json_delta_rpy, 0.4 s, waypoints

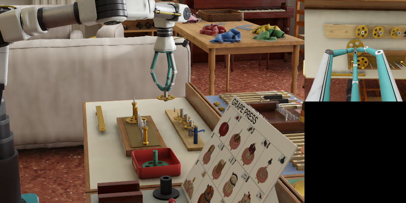R 661 -125 151, 1 0 -100, -60 -80 -1, 9, tips 0 -10 199, 9 6 200, -10 6 200. Camera 84 -1964 616, 26 93 -26, 96 -28 -2

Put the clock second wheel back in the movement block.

{"arm": {"position": {"x": -130.6, "y": -75.3, "z": 7.4}, "rotation": {"roll": 0.0, "pitch": 0.5, "yaw": 0.0}, "grip": 0.00, "thumb": {"thumb_x": 0.0, "thumb_y": 6.9, "thumb_z": -2.1}, "index": {"index_x": -9.8, "index_y": -5.9, "index_z": -3.8}, "middle": {"middle_x": 9.8, "middle_y": -5.9, "middle_z": -3.9}}}
